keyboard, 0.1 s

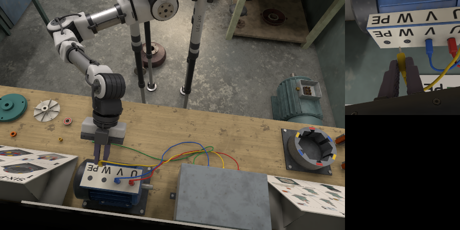R -182 615 168, -18 74 -65, 98 18 -8, 12. Camera 854, 4 89 46, 100 -4 0

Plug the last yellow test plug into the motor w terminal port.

> d1 f4 s9 e2 l3 x6
